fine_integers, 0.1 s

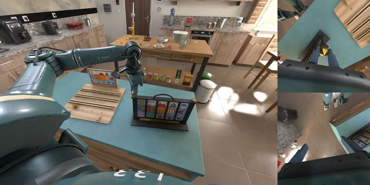R 320 -240 418, 0 0 -100, 0 100 0, 110. L 439 308 227, 0 0 -100, 57 82 0, 27. Base. Head 34 40. Camera 99 48 585, 63 43 -64, 56 -83 0
31973,-23962,41785,-5,31413,-9,11000,43867,30800,22651,9426,29950,13,2679,0,0,0,5991,7000

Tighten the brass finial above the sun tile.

32007,-23956,41779,-5,31415,-7,11000,43939,30739,22657,9557,29908,13,4179,0,-5,0,5976,7001
